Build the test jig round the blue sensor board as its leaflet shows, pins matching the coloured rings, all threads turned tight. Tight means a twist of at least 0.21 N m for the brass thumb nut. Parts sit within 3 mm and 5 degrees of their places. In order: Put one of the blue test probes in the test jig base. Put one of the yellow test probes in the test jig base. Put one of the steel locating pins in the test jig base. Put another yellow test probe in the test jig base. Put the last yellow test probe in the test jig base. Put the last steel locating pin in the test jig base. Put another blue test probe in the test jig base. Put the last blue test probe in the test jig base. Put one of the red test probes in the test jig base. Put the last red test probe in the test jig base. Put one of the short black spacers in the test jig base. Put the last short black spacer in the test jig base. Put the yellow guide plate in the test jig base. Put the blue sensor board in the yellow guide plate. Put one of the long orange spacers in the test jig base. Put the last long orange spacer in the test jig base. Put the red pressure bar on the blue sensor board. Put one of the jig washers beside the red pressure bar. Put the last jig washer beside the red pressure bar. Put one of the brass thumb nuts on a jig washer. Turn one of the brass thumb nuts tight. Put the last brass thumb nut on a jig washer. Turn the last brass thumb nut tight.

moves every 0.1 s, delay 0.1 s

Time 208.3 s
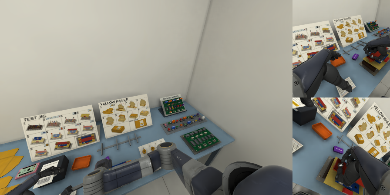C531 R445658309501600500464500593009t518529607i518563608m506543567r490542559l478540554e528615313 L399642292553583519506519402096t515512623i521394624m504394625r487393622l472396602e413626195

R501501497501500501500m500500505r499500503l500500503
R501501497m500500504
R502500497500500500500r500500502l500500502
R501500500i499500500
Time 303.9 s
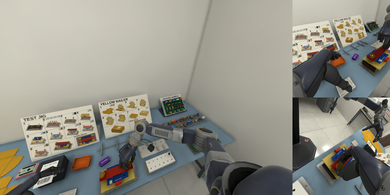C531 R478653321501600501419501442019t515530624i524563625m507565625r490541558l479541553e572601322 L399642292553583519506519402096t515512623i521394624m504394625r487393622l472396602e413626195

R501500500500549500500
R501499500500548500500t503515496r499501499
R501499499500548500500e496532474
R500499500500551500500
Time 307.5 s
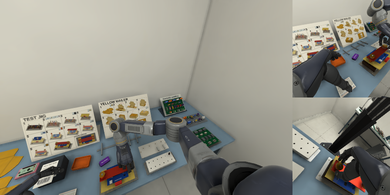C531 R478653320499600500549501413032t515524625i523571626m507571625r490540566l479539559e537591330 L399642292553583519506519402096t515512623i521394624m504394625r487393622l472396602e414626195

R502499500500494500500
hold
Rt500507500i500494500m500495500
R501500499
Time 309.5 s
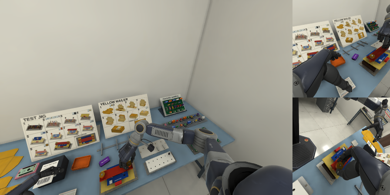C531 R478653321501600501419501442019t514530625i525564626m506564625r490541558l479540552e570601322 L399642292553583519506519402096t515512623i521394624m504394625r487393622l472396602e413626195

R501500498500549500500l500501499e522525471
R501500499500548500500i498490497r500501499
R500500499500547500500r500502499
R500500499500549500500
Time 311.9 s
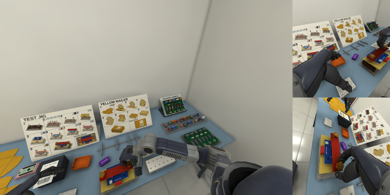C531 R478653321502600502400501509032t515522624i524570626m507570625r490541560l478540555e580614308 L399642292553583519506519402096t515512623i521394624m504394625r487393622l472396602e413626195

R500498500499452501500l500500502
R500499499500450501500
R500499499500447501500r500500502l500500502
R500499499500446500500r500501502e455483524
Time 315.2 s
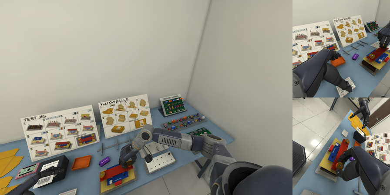C531 R478653321500600501403501476019t515529624i524563626m506564625r490541557l478542552e577605317 L399642292553583519506519402096t515512623i521394624m504394625r487393622l472396602e413626195

R501500499500546500500
R501500499500548500500r500502499
R501499500500552500500
R501499500501554499500
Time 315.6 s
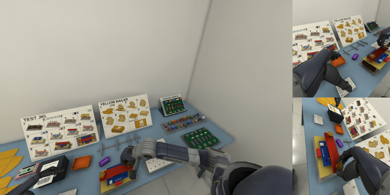C531 R478653321500600500411500546019t515529624i525562625m506564625r490542556l478542551e579615307 L399642292553583519506519402096t515512623i521394624m504394625r487393622l472396602e413626195

R501499500501555499500e453532482
R501499500500555499500
R501499500500553499500e446513497
R502499499501536499500
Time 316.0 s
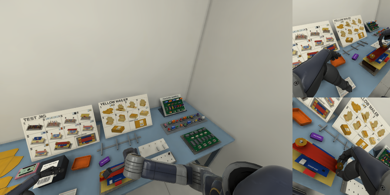C531 R478653321500600499474501597019t515529624i524562625m506564625r490543556l478542551e561630298 L399642292553583519506519402096t515512623i521394624m504394625r487393622l472396602e413626195

R502499499501514499500
hold
Rt504515496
Rt503513497i498493499m500494498
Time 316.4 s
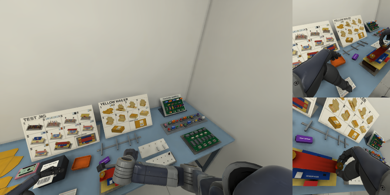C531 R478653321501600500496500600019t515529624i525562625m506564625r490543556l478542551e552631297 L399642292553583519506519402096t515512623i521394624m504394625r487393622l472396602e413626195

R502499499500500500500t501505499i499497499m500497499
R502499499500499501500t499500500i500500499m500501500
R501500500500482501500t499498500i500501500m500502500
R501500500500460500500t499497500i500503500m500503500e540494500
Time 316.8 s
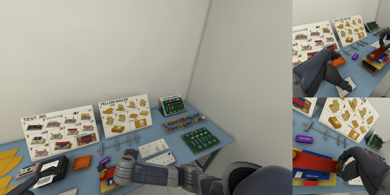C531 R478653321500600500491500600022t515527624i525563625m506565625r490543556l478542551e553631297 L399642292553583519506519402096t515512623i521394624m504394625r487393622l472396602e414626195

R502500499500449500500t499497500i500504500m500504500
R502500499499446500500t499497500i500506500m500504500r500498504l500499503e550476514
R501500499499446500500t500498500r500499503
R501500499500447500500r500498507l501498506
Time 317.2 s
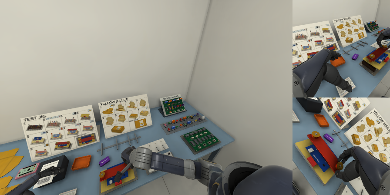C531 R478653321501600500425501566030t515523624i524568625m506569625r490542558l478541552e571625300 L399642292553583519506519402096t515512623i521394624m504394625r487393622l472396602e413626195

R501499499499449501500i499501500m500501500l500499504
R501499499499452501500r500500504l500500503
R501498500500453501500r500500502l500500502
R500498500499453501500r500500502
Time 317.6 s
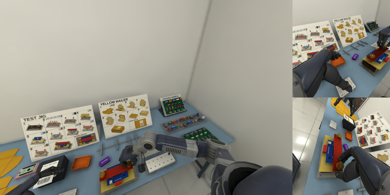C531 R478654321502600501400502496032t515523624i524570626m506570625r490541564l478540557e581608313 L399642292553583519506519402096t515512623i521394624m504394625r487393622l472396602e413626195

R499498500499453501500
R500499499500450501500l501500501
R500499499500447501500r500499501
R500499499500446500500e451484521
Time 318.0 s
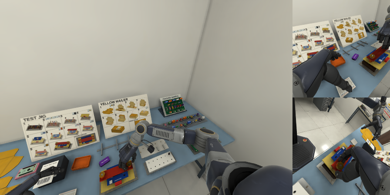C531 R478653321500600501429501429032t515523624i523570626m506570625r490541565l479539559e571601322 L399642292553583519506519402096t515512623i521394624m504394625r487393622l472396602e413626195

R500499499500446500500
R501500499500446500500e447481513
R501500499500446500500
R501499499500446500500
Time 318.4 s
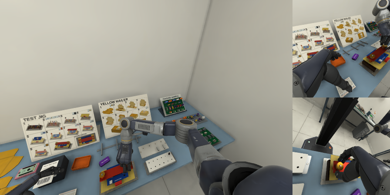C531 R478653321500600500504500400032t515523624i523570626m506570625r490540566l479540559e549594329 L399642292553583519506519402096t515512623i521394624m504394625r487393622l472396602e413626195

R501499499500451500500e459485499
R501500500500471500500
hold
hold
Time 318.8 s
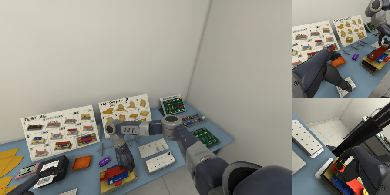C531 R478653321500600500557500418032t515523624i523570626m506570625r490540566l479540559e533588330 L399642292553583519506519402096t515512623i521394624m504394625r487393622l472396602e414626195

Rt500505500i500495500m500495500
hold
Rt500505500i500494500m500495500
Rt500505500i500494500m500495500
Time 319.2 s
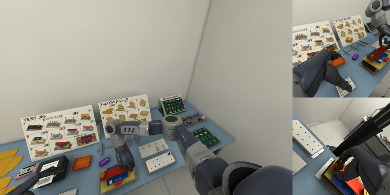C531 R478653321500600500557500418024t515527624i523566626m506566625r490540566l479540559e532588329 L399642292553583519506519402096t515512623i521394624m504394625r487393622l472396602e413626195

R501499499t500500499i500499500m500499500
Rt500506499i500497499m500498499r500500499
Rt501512497i499494498m500495498r500500497l500500498
Rt501516495i499492497m500493497
R501499499500505500500r500500497l501500497
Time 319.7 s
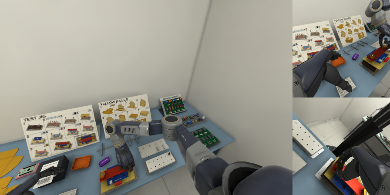C531 R478653321500600500557500418020t515529624i524564626m506565625r490540564l479540558e532588329 L399642292553583519506519402096t515512623i521394624m504394625r487393622l472396602e413626195

R502499499501525500500t501515496i498491498m500492497r500500497
R502499499501544500500i498491498r500500497l501501498e537512501
R502499499500552501500t502515496r500500497l500500498
R501499499500554501500t502513497i499492498m499494498r500500497l500500498e550515495
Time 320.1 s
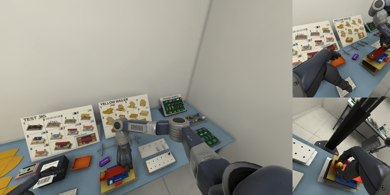C531 R478653321500600501515501401019t514529624i524564626m507564625r490540561l479540555e541591330 L399642292553583519506519402096t515512623i521394624m504394625r487393622l472396602e414626195

R501499499500554500500t503512497i499493498l500500498
R501500499500554500500t503511497i499494498m500495498r500501498l500501498
R501500500500554501500l500501498e549515481
R501499500500553501500r500501498
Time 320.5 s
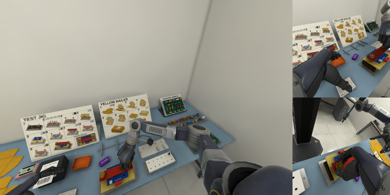C531 R478653321501600501437501422020t515529624i524563626m506564625r490540558l479541552e563599325 L399642292553583519506519402096t515512623i521394624m504394625r487393622l472396602e413626195

R502500499500551500500t502512497i498493498r499501499l500501499
R501500499500548500500t502514496i498491497m500493497e525521474
R501500499499547500500t502515496m499492497r500502499
R501500499500547500500e506527474
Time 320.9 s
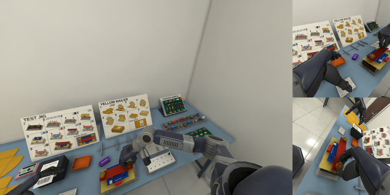C531 R478653321501600500401501487019t515530624i524564625m506564625r490541557l478542551e579605316 L399642292553583519506519402096t515512623i521394624m504394625r487393622l472396602e413626195

R501500499500548500500t503515496
R501499500500552500500
R501499500500554499500
R500499500500555499500
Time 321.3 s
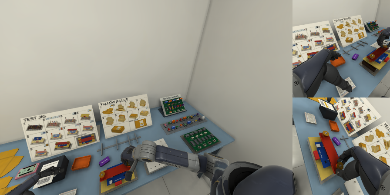C531 R478653321500600499419500559019t515530624i524564625m505564625r490543556l478542551e577620303 L399642292553583519506519402096t515512623i521394624m504394625r487393622l472396602e413626195

R501499500501555499500e450525487
R501499500501554499500
R501499499501542499500
R501499499501521499500
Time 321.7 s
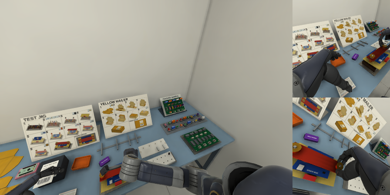C531 R478653321499600499486501599019t515529624i524563625m505563625r490543556l478542551e557631296 L399642292553583519506519402096t515512623i521394624m504394625r487393622l472396602e413626195

hold
hold
Rt503514496i498493498m501495498
Rt502511497i498494499m501496499
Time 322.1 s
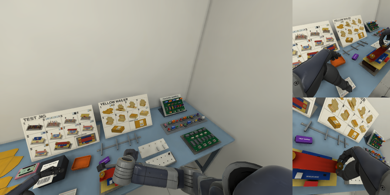C531 R478653321500600500497500600019t515529624i524563625m506563625r490543556l478542551e552632296 L399642292553583519506519402096t515512623i521394624m504394625r487393622l472396602e413626195

hold
R502498500i499493498
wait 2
R501499500t501509498i499495499m500497499
R501499499500496501500t500503500i500499500m500499500e504498503
R501499500499477501500t500499500i500501500m500501500e524497500
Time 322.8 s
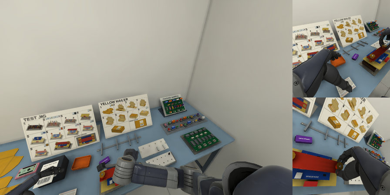C531 R478653321500600500496500600020t515528625i524564626m506564625r490543556l478542551e552632296 L399642292553583519506519402096t515512623i521394624m504394625r487393622l472396602e413626195

R501500500499457500500t500498500i500502500m500502500e542494499
R501500499500448500500t500497500i500504500m500504500
R502500499500446500500t500497500i500505500m500505500e548476515
R502500499500446500500t499496500i500505500m500505500r500500503l501498502
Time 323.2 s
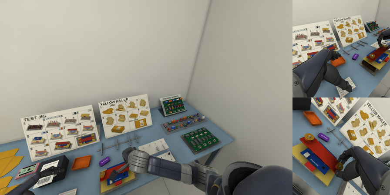C531 R478653321501600500437501578027t516525625i524567626m506567626r490543556l478542551e566629297 L399642292553583519506519402096t515512623i521394624m504394625r487393622l472396602e413626196

R501500498499447500500t499498500r500499504l501497503
R501500498499450501500m500501500r500498507l500498505
R501499500499452501500r499499504
R500499500499453501500t500501500r499500503l500500503
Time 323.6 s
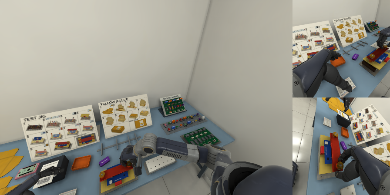C531 R478654321502600500401502511033t515522625i524571626m506571626r490541562l479539555e580613309 L399642292553583519506519402096t515512623i521394624m504394625r487393622l472396602e413626195

R499498500499452501500r500500502
R500498499500450501500r500499503l501500502
R500499499500447501500r500500502
R500499499500446500500r500500502l500500502
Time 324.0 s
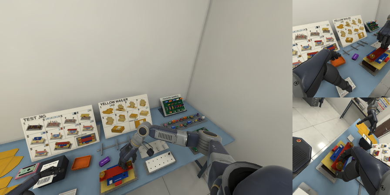C531 R478653321501600501420501440032t515523625i524571626m506571626r490540565l479539558e573603320 L399642292553583519506519402096t515512623i521394624m504394625r487393622l472396602e413626195

R500499499500446500500r500500501e450482521
R500500499500446500500l500500501
R500500499500446500500
R501499499500446500500e449482506
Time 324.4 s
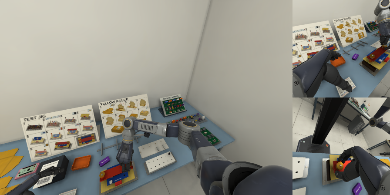C531 R478653321500600500490501400032t515523625i524571626m506571626r490540566l478539560e553596328 L399642292553583519506519402096t515512623i521394624m504394625r487393622l472396602e413626195

R501499499500446500500
R501499499500457500500e464485500
R501500499500478500500
R502500500
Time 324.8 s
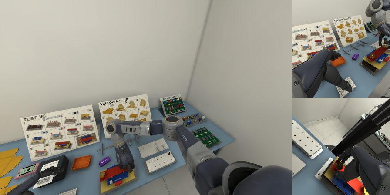C531 R478653321500600500556500417032t515523625i524571626m506571626r490540566l478539560e534589330 L399642292553583519506519402096t515512623i521394624m504394625r487393622l472396602e414626195

hold
Rt500507500i500493500m500494500
hold
Rt500507499i500493499m500494499
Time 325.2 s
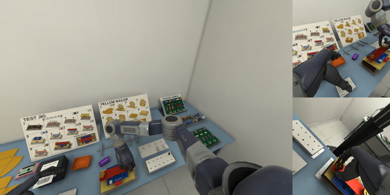C531 R478653321500600500558500418026t515526625i524567626m506567626r490540566l478539560e532588329 L399642292553583519506519402096t515512623i521394624m504394625r487393622l472396602e413626195

Rt500501499i500493499m500494499
Rt500505498i499497499m500498499
Rt501512497i499495498m500496498r500500498l500500499
Rt501518496i498493498m500495498r500500497l501500497
Rt502519495i499492498m500493498
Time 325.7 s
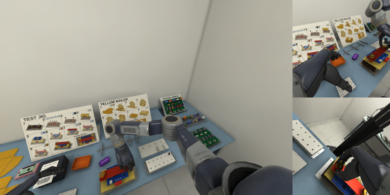C531 R478653321500600500557500418021t515528624i524564625m506564625r490540565l478539559e532588329 L399642292553583519506519402096t515512623i521394624m504394625r487393622l472396602e413626195

R501499499500510500500i498491498r500500497l501501497
R502499499500532500500m499492497r500500497
R502499499500548501500l501500498e540514500
R502500499500553501500r500500497l500500498
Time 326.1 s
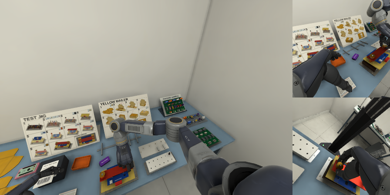C531 R478653321500600500529500404020t515529625i524564626m506564625r490540562l479540555e537591330 L399642292553583519506519402096t515512623i521394624m504394625r487393622l472396602e414626195

R501500499500554500500e550517492
R501499499500554500500i499491497m500493497r500501497l500500498
R501499499500554500500e550517483
R501499499500554500500t502517495r500501498l500501498
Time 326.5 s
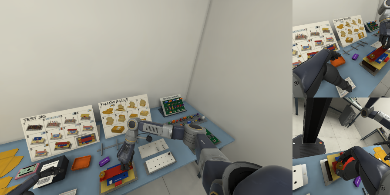C531 R478653321501600500449501414019t515529625i524564626m506564625r490541559l479540553e559598326 L399642292553583519506519402096t515512623i521394624m504394625r487393622l472396602e413626195

R501499499500553500500e541512479
R501499500500550500500
R501500500500547500500r499501499l500501499
R501500499500546500500
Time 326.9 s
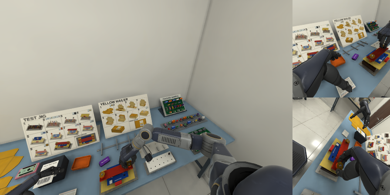C531 R478653321501600500403501475019t514529624i524564626m506564625r490541557l478541552e577604318 L399642292553583519506519402096t515512623i521394624m504394625r487393622l472396602e413626195

R501499499500545500500
R500499500500547500500
R500499500500550500500
R500499500501552500500
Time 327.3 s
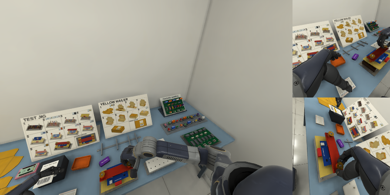C531 R478653321501600499410501544019t514529624i524564626m506564625r490542556l478542551e580613308 L399642292553583519506519402096t515512623i521394624m504394625r487393622l472396602e413626195

R500499501501554500500
R501499501501555499500e449526486
R501499501500555499500
R501499500500540499500
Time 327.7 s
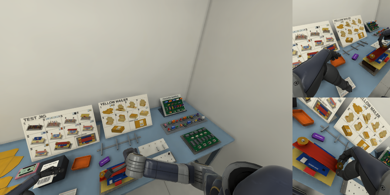C531 R478653321499600499470501596020t514529625i524563625m506564625r490542556l478542551e563629298 L399642292553583519506519402096t515512623i521394624m504394625r487393622l472396602e413626196

R502499500501518499500
R502499500
hold
Rt504517495r500501499
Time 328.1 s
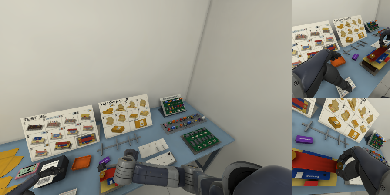C531 R478654321499600500496500600020t514529625i524563625m506564625r490542556l478542551e553631297 L399642292553583519506519402096t515512623i521394624m504394625r487393622l472396602e413626195

Rt502508498i499496499m500497499r500501500
R501500500500500499500t499500500i500501500m500501500r500499500
R501501500500487499500t499499500i500502500m500502500r500499500e512497504
R502500500500467499500t499498500i500503500m500503500
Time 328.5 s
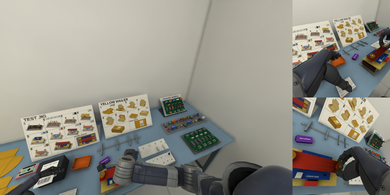C531 R478654321501600500493500600022t514527625i524564626m506564625r490542556l478542551e552631297 L399642292553583519506519402096t515512623i521394624m504394625r487393622l472396602e413626195

R502500500500455500500t500497500i500504500m500504500e545489504
R502500499500452501500t500495499i500505500m500505500r500499502l500499502
R502500498500452500500t501496499r500499506l500499503e543473517
R501500498499451500500t501499500l501497504
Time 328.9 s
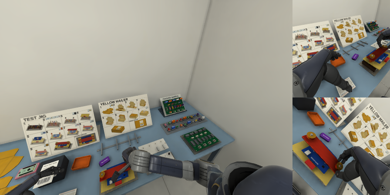C531 R478654321501600501433500575031t514523624i524569626m506569625r490541557l478541552e569626300 L399642292553583519506519402096t515512623i521394624m504394625r487393622l472396602e413626195

R500500498499451500500l501499505
R501499499499453501500r500500502
R501499499499454501500r500500502l500500503
R500499500500455501500r500500502
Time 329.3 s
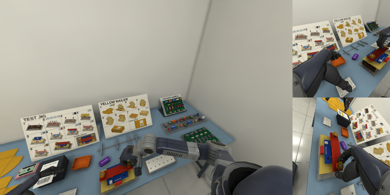C531 R479654321501600501401501511033t515523625i524570626m506570625r490541563l478539557e581609311 L399642292553583519506519402096t515512623i521394624m504394625r487393622l472396602e413626195

R500499500500456501500r500500502l500500502
R500499500499454500500r500500502
R500499499499452500500l501500501
R500499498500451501500
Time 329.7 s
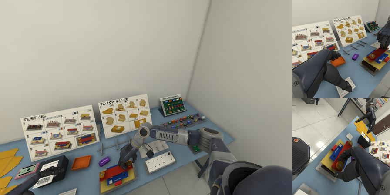C531 R478654321501600501416501445033t515523625i524570626m506571625r490541565l478539559e575600321 L399642292553583519506519402096t515512623i521394624m504394625r487393622l472396602e413626195

R500499499500451501500
R500499499500451500500e453485516
R501500499500451500500
R501500499500452500500e452484508
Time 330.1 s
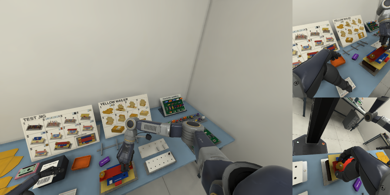C531 R478654321500600500477500403033t515523625i524570626m506571625r490541566l479539560e557595328 L399642292553583519506519402096t515512623i521394624m504394625r487393622l472396602e413626195

R501499499500460500500
R501499499500478500500
hold
R502500500
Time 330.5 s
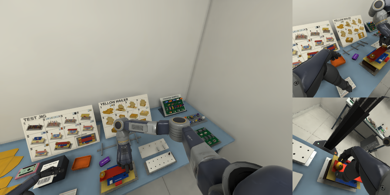C531 R478654321500600499523499403033t515523625i524570626m506571625r490541566l479539560e542591330 L399642292553583519506519402096t515512623i521394624m504394625r487393622l472396602e414626195

Rt500506500i500494500m500495500
hold
Rt500506500i500494500m500495500
Rt500506500i500494500m500495500
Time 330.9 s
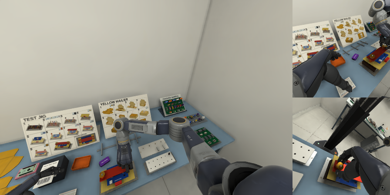C531 R478654321500600500523500403023t515527625i524565626m506566625r490541566l479539560e541591330 L399642292553583519506519402096t515512623i521394624m504394625r487393622l472396602e413626195

Rt500500499i499499499m500495500
Rt500504499i499497499m500499500
Rt501510497i499495498m500498498r500500499l500500499
Rt501516496i499492498m500495497r500500497l500500497
R501500500500509500500t501514496i499493498m500495498l501500497
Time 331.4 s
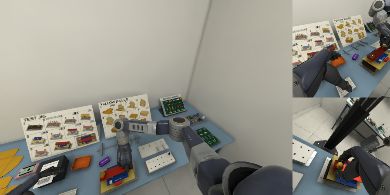C531 R478654321500600500523500403021t515528625i524564625m506564625r490541566l479539559e541591330 L399642292553583519506519402096t515512623i521394624m504394625r487393622l472396602e413626195

R501500499501530500500t501513497r500500497e527507499
R501499499501547501500i499492498r500500497l501501497
R502499499500553501500e552516490
R501500499500554501500r500500497l500500498
